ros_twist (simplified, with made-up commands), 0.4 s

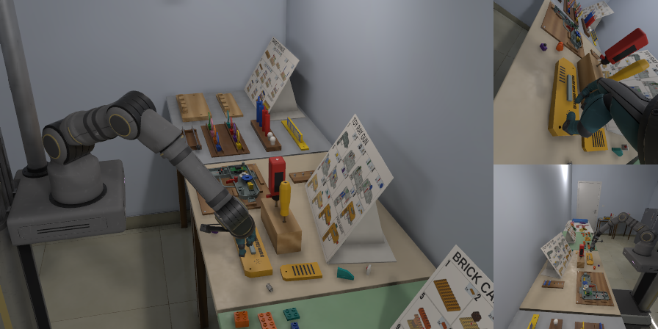R 479 -186 61, 5 0 -100, 54 84 2, 11, tips 14 23 91, 15 56 92, 5 37 63. Base. Camera 246 -1281 901, 19 87 -46, 98 -21 -1

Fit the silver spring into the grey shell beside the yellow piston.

twist: {linear: {x: 0.080, y: -0.170, z: -0.039}, angular: {x: 0.04, y: 0.08, z: -0.91}}
gripper: {position: 0.012}
thumb: {thumb_x: 0.000, thumb_y: 0.000, thumb_z: 0.000}
index: {index_x: 0.000, index_y: 0.000, index_z: 0.000}
middle: {middle_x: 0.000, middle_y: 0.000, middle_z: 0.000}
cmd_vel: {linear: {x: 0.000, y: 0.000}, angular: {z: 0.000}}
